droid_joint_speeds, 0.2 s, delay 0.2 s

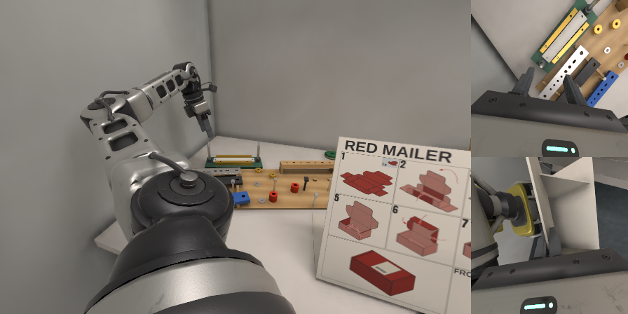R joints 130 50 -117 126 -31 74 -25, 242 -111 174, -46 35 -82, 87 0 -49, 3. L joints 78 119 -65 67 -81 93 -37, 140 733 167, 26 6 -96, 22 -98 0, 58. Torso joints 325. Base. Head 74 29. Camera 66 87 405, 25 84 -48, 96 -28 0

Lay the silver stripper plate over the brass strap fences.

[0.00, -0.01, 0.00, 0.00, 0.00, 0.00, 0.00, 1.00, 0.05, 0.13, -0.48, 0.48, 0.03, -0.16, -0.30, 0.47, 0.000, 0.000, 0.000, 0.00, 0.00, 0.00]
